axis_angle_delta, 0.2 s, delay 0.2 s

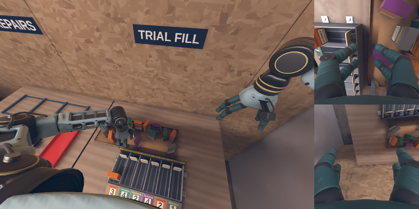R 442 -180 443, 0 0 -100, 0 100 0, 112, tips 19 -66 131, 19 66 131, -19 66 131, -19 -66 131. L 353 277 138, -8 -1 -100, 99 9 -8, 31, tips 19 23 131, 19 -24 131, -19 -24 131, -19 24 131. Base. Head 17 49. Camera 129 24 785, 63 20 -75, 30 -95 0

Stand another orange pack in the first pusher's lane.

right position: 0.0 0.0 0.0; rotation: 0.88 0.45 -0.15 0.1
left position: 12.1 0.4 -0.2; rotation: 0.11 -0.99 0.04 3.1; gripper: 3.1; thumb: 0.0 0.0 0.0; index: 0.0 0.0 0.0; middle: 0.0 0.0 0.0; ring: 0.0 0.0 0.0
base: 0.0 0.0 0.0
